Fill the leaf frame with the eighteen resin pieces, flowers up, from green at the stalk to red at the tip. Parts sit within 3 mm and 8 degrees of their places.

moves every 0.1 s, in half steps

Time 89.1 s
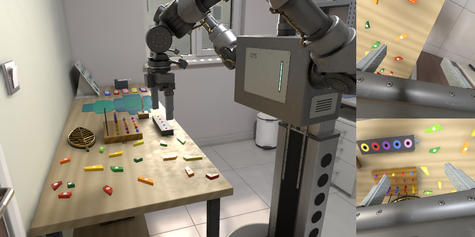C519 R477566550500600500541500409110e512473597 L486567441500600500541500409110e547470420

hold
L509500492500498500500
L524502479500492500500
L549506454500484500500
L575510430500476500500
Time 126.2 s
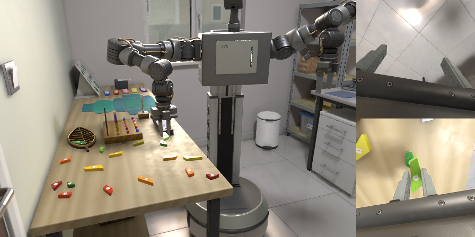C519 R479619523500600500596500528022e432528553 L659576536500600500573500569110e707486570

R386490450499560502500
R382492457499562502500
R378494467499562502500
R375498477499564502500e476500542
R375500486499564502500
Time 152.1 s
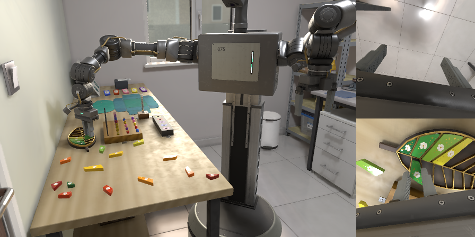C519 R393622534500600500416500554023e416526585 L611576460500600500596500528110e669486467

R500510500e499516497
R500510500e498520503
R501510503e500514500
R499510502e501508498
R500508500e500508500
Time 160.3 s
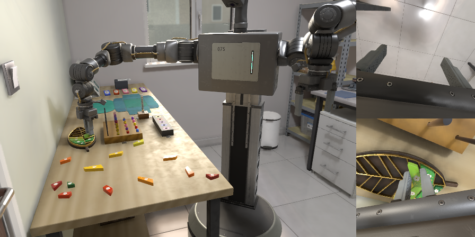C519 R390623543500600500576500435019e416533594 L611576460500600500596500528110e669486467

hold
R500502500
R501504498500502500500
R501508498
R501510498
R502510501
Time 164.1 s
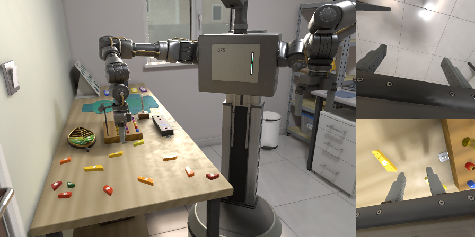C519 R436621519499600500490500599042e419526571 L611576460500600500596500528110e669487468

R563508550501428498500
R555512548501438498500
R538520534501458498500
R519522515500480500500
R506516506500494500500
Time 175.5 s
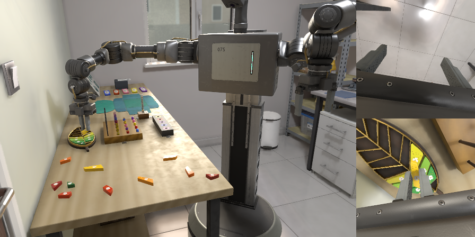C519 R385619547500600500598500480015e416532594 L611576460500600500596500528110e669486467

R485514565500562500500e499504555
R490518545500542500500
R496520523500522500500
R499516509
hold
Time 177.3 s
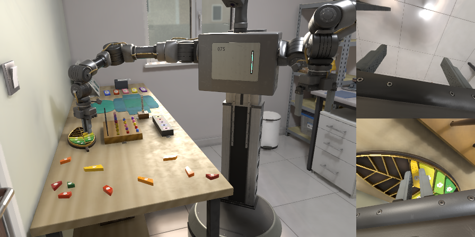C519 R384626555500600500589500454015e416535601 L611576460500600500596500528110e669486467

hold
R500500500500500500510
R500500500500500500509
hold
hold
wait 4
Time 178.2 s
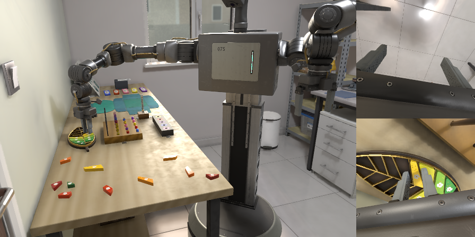C519 R384626555500600500589500454024e416535601 L611576460500600500596500528110e669486467

R504486493500494500500
R509474480500484500520
R519472451500460500500
R529480422500438500500
R536488405500424500500
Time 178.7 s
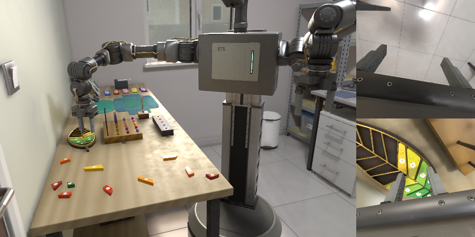C519 R388621543500600500599500485044e416533595 L611576460500600500596500528110e669486467

R538494402500420500500
R538496402500420500500e508482414
R537496404500420500500
R538496402500420500500
R538500402500420500500
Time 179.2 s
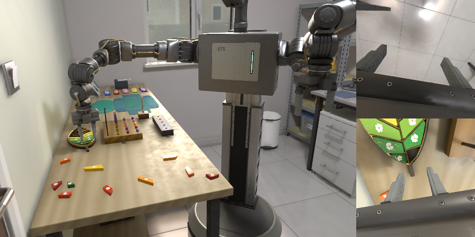C519 R398620518500600500584500554044e418530573 L611576460500600500596500528110e669486467

R538500402500420500500
R538500402500420500500
R537500404500420500500
R538502402500420500500
R538504402500420500500
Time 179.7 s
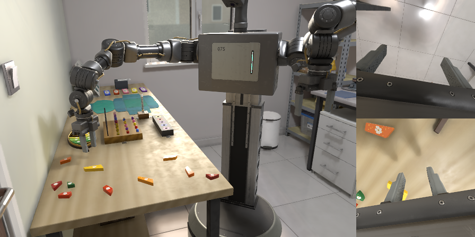C519 R406620495500600501535499594044e427529548 L611576460500600500596500528110e669486467

R537504404497420501500
R534508409497426501500
R530512420500434500500
R520520445500454500500e561538434
R509524473499478502500e531534470
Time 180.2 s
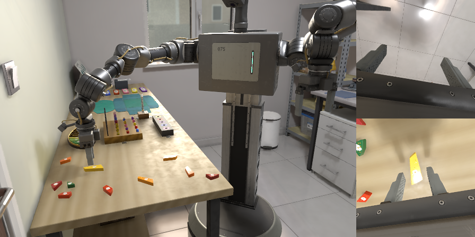C519 R414624473500600500473500596044e444534525 L611576460500600500596500528110e669486467

R501520494499492502500e509522492
hold
hold
hold
hold
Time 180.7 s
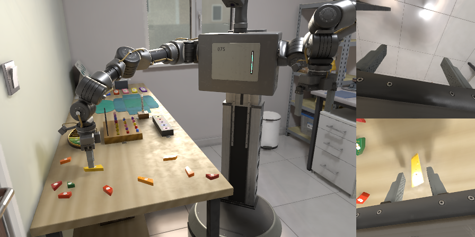C519 R414625472500600500472500596044e446537524 L611576460500600500596500528110e669486467

R502508501500502500500
R503518502
R501522503
R500518500
R500510500
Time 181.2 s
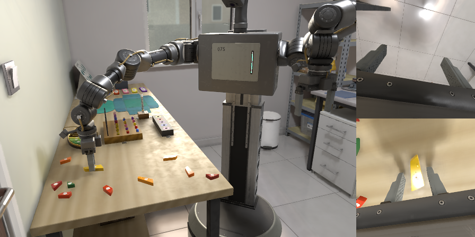C519 R414629473500600500472500596044e446539523 L611576460500600500596500528110e669486467

hold
hold
R500500500500500500460
R500500500500500500460
R500500500500500500460
R500500500500502500469
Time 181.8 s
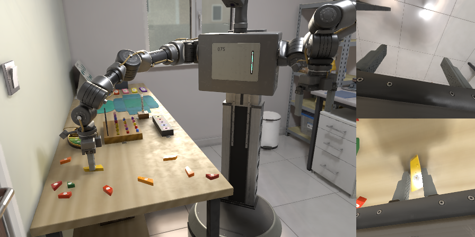C519 R414630473500600500472500596023e446540523 L611576460500600500596500528110e669486467

hold
hold
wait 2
R498480503500504500500
R493462512500514500500
R482452531498540499500
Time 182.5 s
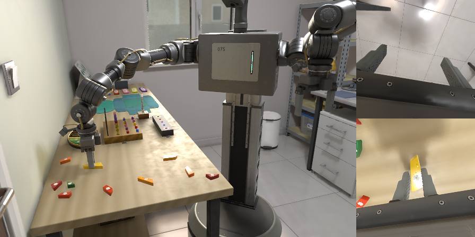C519 R414626473499600500477500597023e444537525 L611576460500600500596500528110e669486467

R472458553501566498500
R463466564501580498500
R461478563501584498500
R461486563500586500500e451486564
R463490564500588500500e456480565
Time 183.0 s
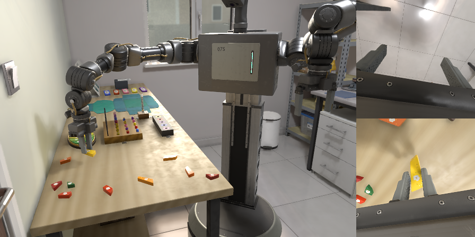C519 R405618488500600500543500590023e431532541 L611576460500600500596500528110e669486467

R465490565500586500500e460484565
R463494564500586500500e469494558
R463496564501586498500e470496556
R461498563501586498500e475498552
R462500566500586500500e476500558
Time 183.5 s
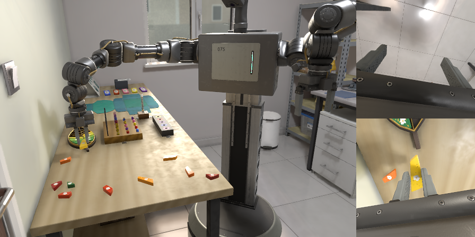C519 R396617505501600500594500534023e423530556 L611576460500600500596500528110e669486467

R460498565502588501500e475498555
R463500564500586500500e481504554
R463500564500586500500e484506551
R462502566500586500500e488498549
R461500563500588500500e486498548
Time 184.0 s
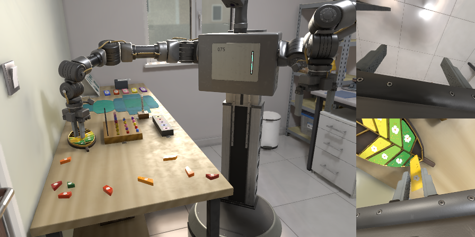C519 R386617522500600500591500459023e418530570 L611576460500600500596500528110e669486467

R463502564500588500500e490508545
R463504564500586500500e490514545
R463504564500586500500e492506542
R464506562500584500500e495502536
R466508559500580500500e496504530
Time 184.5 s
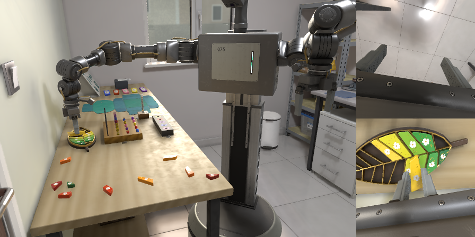C519 R378618537500600500543500410023e416531581 L611576460500600500596500528110e669486467

R469512554500572500500
R479518536500550500500
R488524521502528501500
R494514506
R499506502500502500500
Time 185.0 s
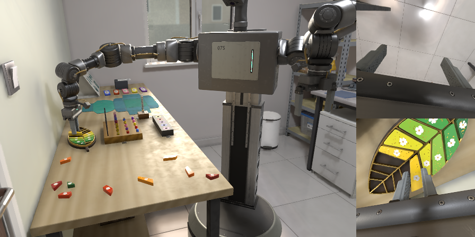C519 R372623547500600500498500400023e416534584 L611576460500600500596500528110e669485467

hold
hold
hold
R501500498
R499504497
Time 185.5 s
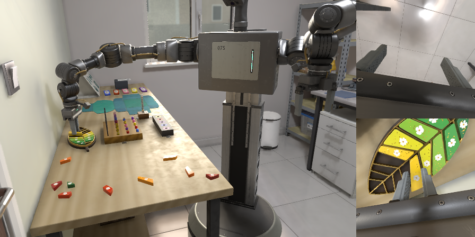C519 R372623547500600500498500400023e416535585 L611576460500600500596500528110e669485467

R499508497
R500510500
R502510501
R502510501
R500508500
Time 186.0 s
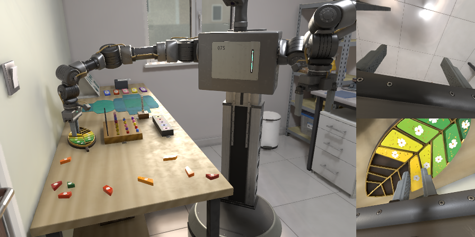C519 R372625547500600500498500400023e416536584 L611576460500600500596500528110e669485467

hold
hold
hold
R500500500500500500510
R500500500500500500509
hold
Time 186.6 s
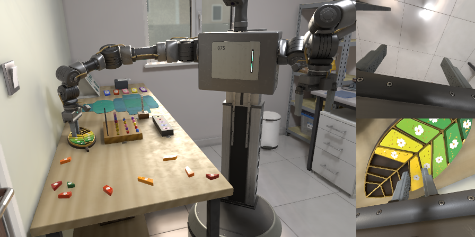C519 R372626547500600500498500400032e416536583 L611576460500600500596500528110e669485467

hold
hold
hold
R507486495500498500500
R519474483500494500540
R546474457500488500540
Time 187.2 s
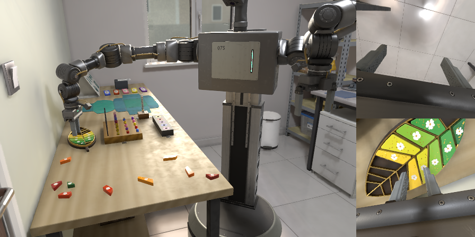C519 R373623545500600500500500400032e416535584 L611576460500600500596500528110e669485467

R571482432500482500540
R588488412500476500540
R592492408500474500540e507490460
R595496407500472500500
R596496410500474500500
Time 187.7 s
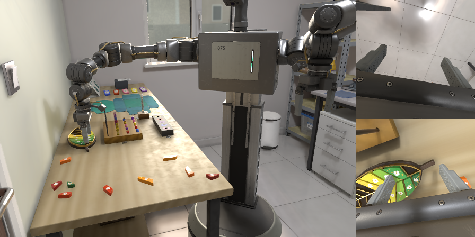C519 R397620521499600500523500403090e417533577 L611576460500600500596500528110e669485467

R597498408499474497500e518488429
R597498408501474498500e521484420
R596498405500472500500e528490415
R595500407500472500500e536498413
R596500405498474499500e539496412
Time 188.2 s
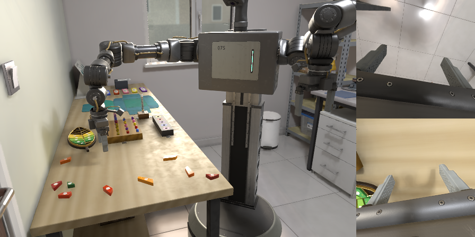C519 R421620497500600500545500411090e423531556 L611576460500600500596500528110e669485467

R595500407498474499500
R594500409500474500500
R594502409500474500500
R596502405500474500500
R596502405500472500500
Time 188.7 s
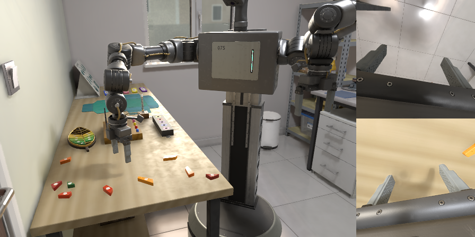C519 R445620472500600500565500424090e438531532 L611576460500600500596500528110e669485467

R596504410500472500500e591500409
R593506410498474499500e599502416
R586506415498476499500
R577512427500480500500
R548520452499486502500
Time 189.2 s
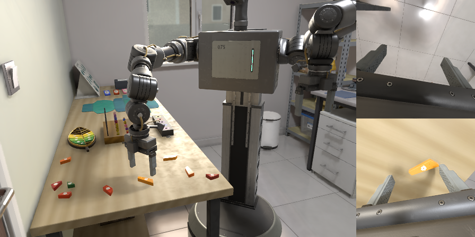C519 R467623451500600501579500439090e464534510 L611576460500600500596500528110e669485466

R523522476
R503516495
R500506500
hold
hold
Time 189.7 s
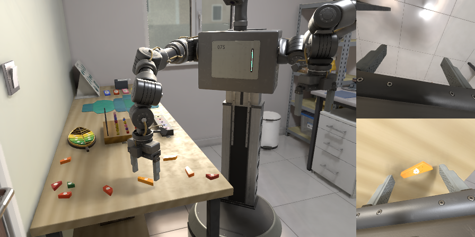C519 R469625450500600500580500440090e469536508 L611576460500600500596500528110e669485466

hold
R498508499500498500500 Le503508506
R498518499
R498522499
R499516497
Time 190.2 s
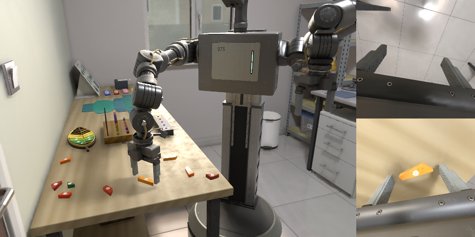C519 R468628449500600500581500441090e470539507 L611576460500600500596500528110e669486467

hold
hold
hold
R499500502500500500472
hold
hold
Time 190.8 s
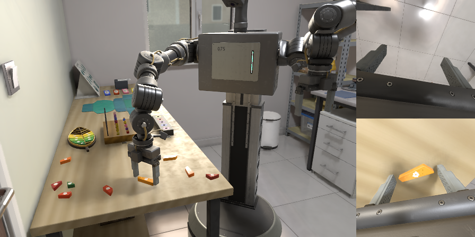C519 R468629449500600500581500441076e470540507 L611576460500600500596500528110e669486467

hold
R500500500
hold
R500500500500500500492
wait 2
R495482504
R487462515
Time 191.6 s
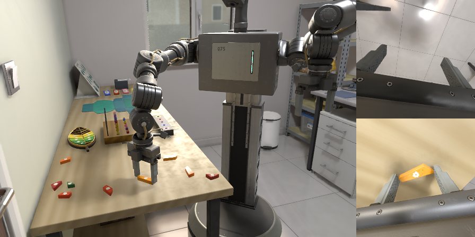C519 R468627450500600500581500441070e470539507 L611576460500600500596500528110e669486467

R456452544501496498500
R428456574501494498500
R408466592501492498500e379458583
R405476598500492500500e394454589
R403484601500492500500e404462595
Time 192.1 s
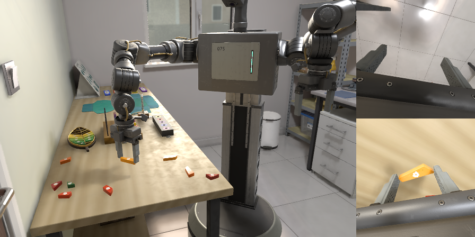C519 R448619470500600500584500446070e445529524 L611576460500600500596500528110e669486467

R404490602501492498500
R403492601501492498500
R401496600502492501500
R402498598502492501500e445488595
R404498599500492500500e453490593
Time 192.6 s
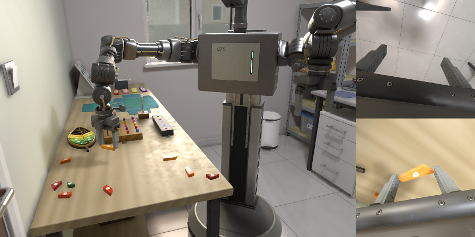C519 R424617496500600500588500452070e426525550 L611576460500600500596500528110e669486467

R404498599500492500500e459496592
R403498601500492500500e465496593
R404502599502492501500e473504584
R401502600502492501500
R402500598500492500500
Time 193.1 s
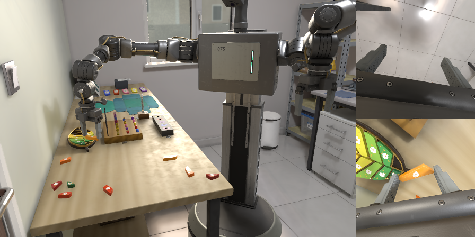C519 R401617520500600500591500458070e418525574 L611576460500600500596500528110e669486467

R404502599500492500500
R404504599501492503500
R405506598501492503500
R409510591500492500500
R419514580500492500500
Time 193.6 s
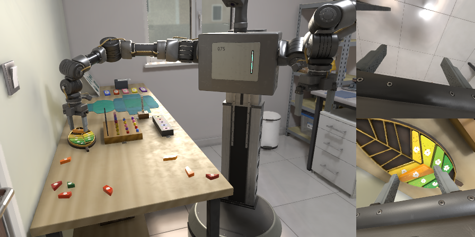C519 R375619547501600500594499465070e416528587 L611576460500600500596500528110e669486467

R445520556
R471522530
R490514510
hold
hold
hold
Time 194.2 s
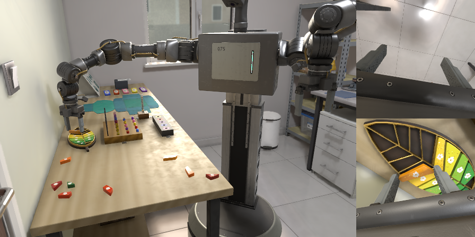C519 R369622553500600500594500467070e416531587 L611576460500600500596500528110e669486467

R500502500
R500506500500498500500
R502510501
R502510501502500501500
R500510500
